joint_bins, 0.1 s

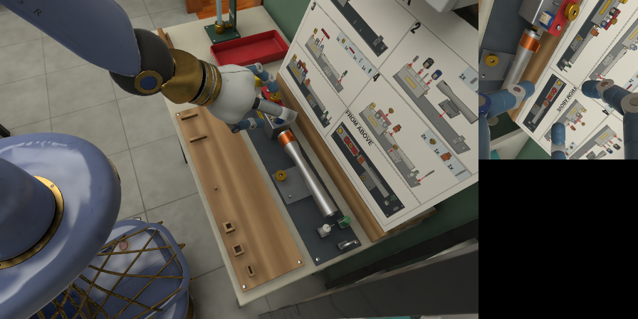R joints -1 9 -13 141 0 -20 2, 524 -95 196, 75 -17 -64, 63 -13 76, 60, tips 0 -38 146, 33 19 147, -33 19 147. Torso joints 542. Base. Camera 278 -332 593, 29 40 -87, 82 -57 2

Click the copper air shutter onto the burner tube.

done
